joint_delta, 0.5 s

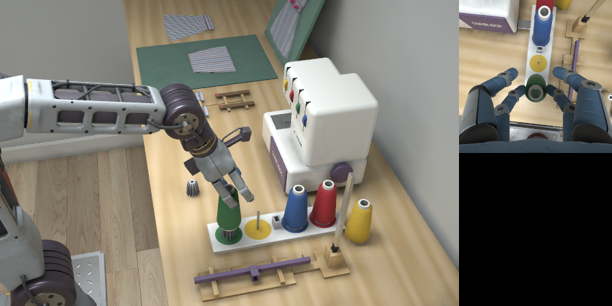R joints -7 -13 120 0 49 89, 732 54 154, 41 6 -91, 13 -99 0, 56, tips 18 -36 147, 18 36 147, -18 26 151, -18 -25 151. Torso joints 151. Camera 560 -707 944, 16 73 -66, 98 -21 -1

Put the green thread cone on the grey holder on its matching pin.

R500512545501442499499t500500500i500500500m500483496r500518496
